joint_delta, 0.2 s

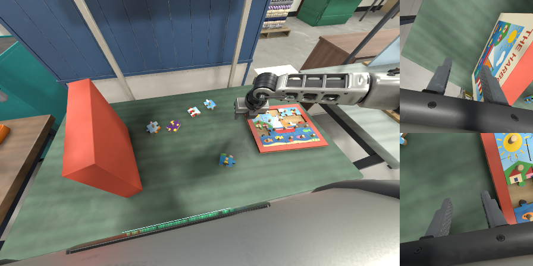R joints 73 59 -96 110 -122 67 69, 451 -271 99, 28 -5 -96, -19 -98 0, 44. L joints 111 72 -94 97 -82 106 48, 410 399 347, 0 1 -100, 38 -92 0, 44. Torso joints 482. Base. Head -11 56. Camera 110 -14 542, 55 -11 -83, -19 -98 0

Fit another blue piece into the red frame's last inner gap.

R512418486486489487447500 L499501500501500499500500 E501500
